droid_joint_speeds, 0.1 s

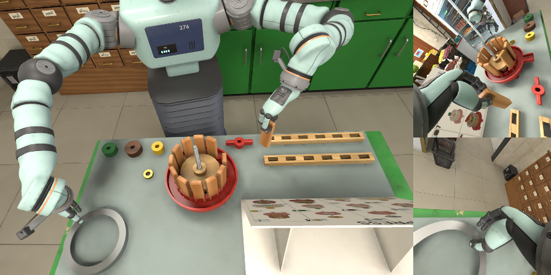R joints 105 46 -123 46 -89 106 -58, 612 -345 60, 24 17 -96, -78 -55 -29, 31, tips 13 17 105, 20 61 105, 6 61 105. L joints 73 72 -41 104 121 -84 20, 522 203 199, -1 0 -100, -60 80 1, 8, tips 13 -27 104, 20 -47 105, 5 -48 105. Torso joints 220. Base. Camera 892 25 686, -60 2 -80, 15 98 -8

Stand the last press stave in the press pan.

[0.01, 0.01, 0.00, 0.02, 0.00, 0.00, 0.01, 0.62, 0.000, 0.000, 0.000, 0.000, 0.000, 0.000, 0.000, 0.000, 0.000, 0.42, -0.72, -0.19, -0.34, 0.12, -0.21, -0.21, 1.00, 0.000, 0.000, 0.000, 0.000, 0.000, 0.000, 0.000, 0.000, 0.000, 0.000, 0.000, 0.000, 0.00]
